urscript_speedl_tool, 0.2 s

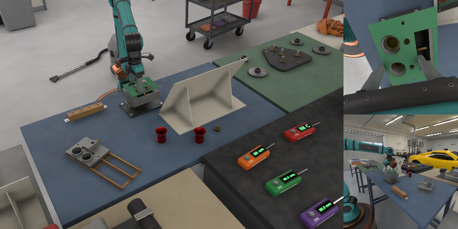R -183 899 1380, 0 100 0, 54 0 -84, 77. Base. Camera 1030, 0 62 78, 100 0 0

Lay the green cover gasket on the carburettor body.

speedl(in_tool([-0.002, -0.001, 0.021, 0.00, 0.00, 0.00]), a=5)
rq_move(83)
set_base([0.000, 0.000, 0.00])
